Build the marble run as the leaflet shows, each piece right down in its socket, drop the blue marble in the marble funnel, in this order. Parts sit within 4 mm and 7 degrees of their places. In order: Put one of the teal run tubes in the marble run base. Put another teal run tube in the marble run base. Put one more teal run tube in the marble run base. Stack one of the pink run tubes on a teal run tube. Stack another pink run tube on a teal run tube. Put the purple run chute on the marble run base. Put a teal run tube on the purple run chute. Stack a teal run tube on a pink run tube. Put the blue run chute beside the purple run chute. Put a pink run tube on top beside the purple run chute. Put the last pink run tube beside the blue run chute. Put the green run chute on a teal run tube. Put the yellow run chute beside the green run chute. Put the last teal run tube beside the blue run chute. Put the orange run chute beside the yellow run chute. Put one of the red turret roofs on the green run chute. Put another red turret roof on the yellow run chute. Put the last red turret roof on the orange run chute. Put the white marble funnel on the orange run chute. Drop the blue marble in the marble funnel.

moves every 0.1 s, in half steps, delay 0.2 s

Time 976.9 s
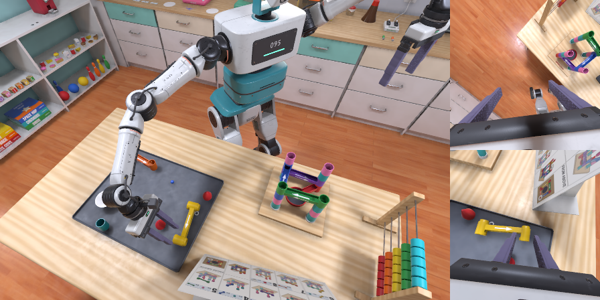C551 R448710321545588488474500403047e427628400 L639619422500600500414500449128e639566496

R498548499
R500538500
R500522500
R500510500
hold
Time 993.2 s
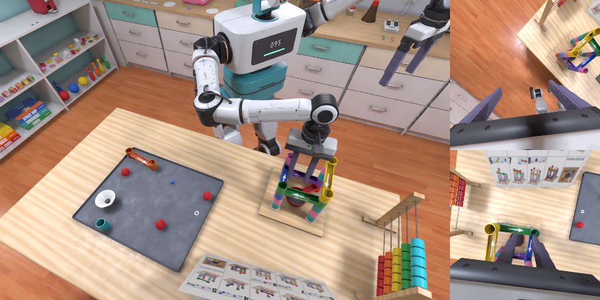C551 R548666351495599487407501537049e477614379 L639619422500600500414500449128e639566496

R392530485
R394530486
R392530485499500502500
R392530485
R392530485499502502500
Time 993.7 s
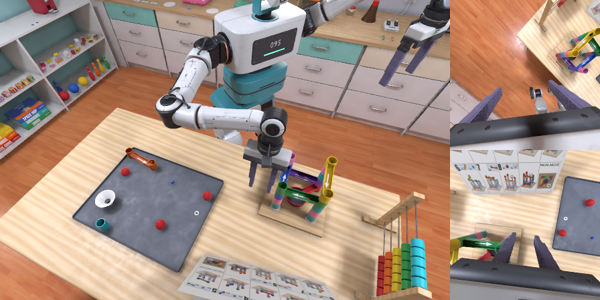C551 R518673347495599486408501538049e450618384 L639619422500600500414500449128e639566496

R392530485498502501500
R394528486496502501500
R392528487497502503500
R392526487497502503500
R392524487495500503500
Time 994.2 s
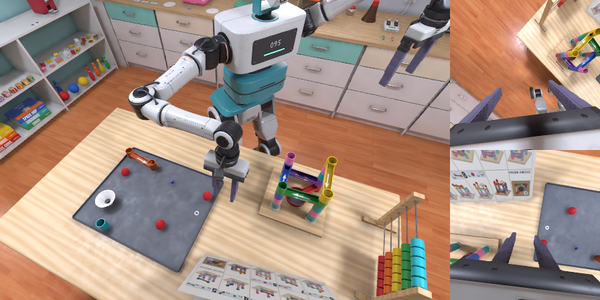C551 R488681343494598484408501539049e428618397 L639619422500600500414500449128e639566496

R392524487495500503500
R389522488495502503500
R389522488495502503500
R389520488493502502500
R389520488493500502500
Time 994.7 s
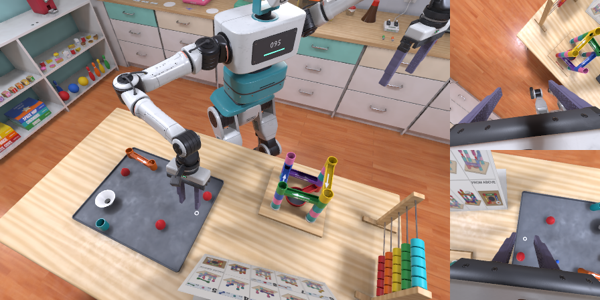C551 R458688339491598480408500540049e415615412 L639619422500600500414500449128e639566496

R389518488493500504500
R391516489493502504500e477492537
R389518490493502504500e482494535
R389516488491502504500e485494531
R389518488491502504500
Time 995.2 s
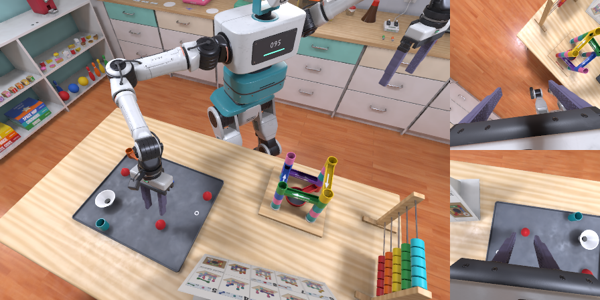C551 R428693336488596474409500541049e408611423 L640619422500600500414500449128e639566496

R389518490493502504500
R389520490491500504500
R389524490490500506500
R391526489490502506500
R405532491493502504500
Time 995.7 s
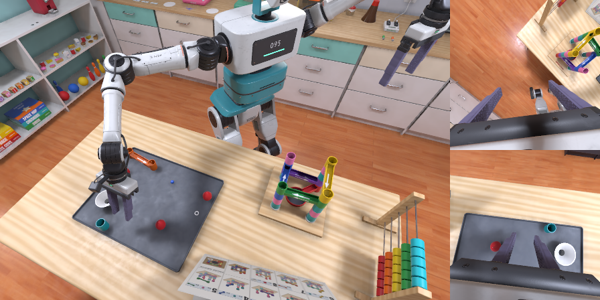C551 R397699334485593466409501542049e406610427 L639619422500600500414500449128e639566496

R425538492493502504500
R452530493
R480514499498500501500
hold
R499500502499500502500
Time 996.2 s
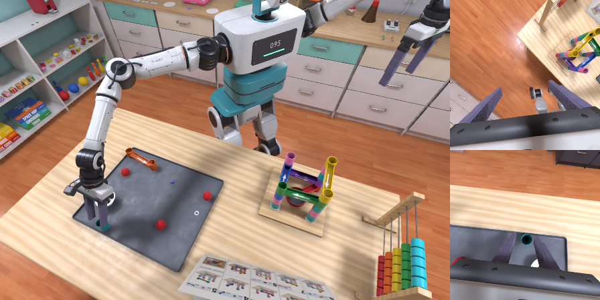C551 R377707331482590461410500543049e408613422 L639619422500600500414500449128e639566496

hold
hold
R499522498
R497544497
R497554497
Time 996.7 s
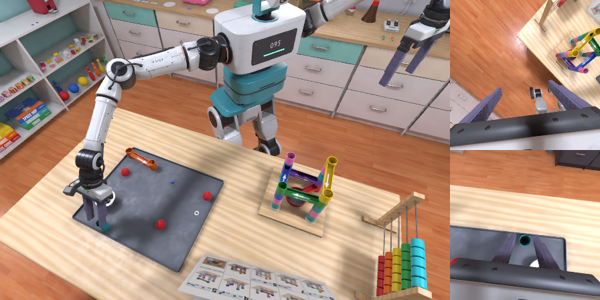C551 R376707332481590461410500543049e408613423 L639619422500600500414500449128e639566496

R498552499
R500536500
R500518500
R500506500
hold
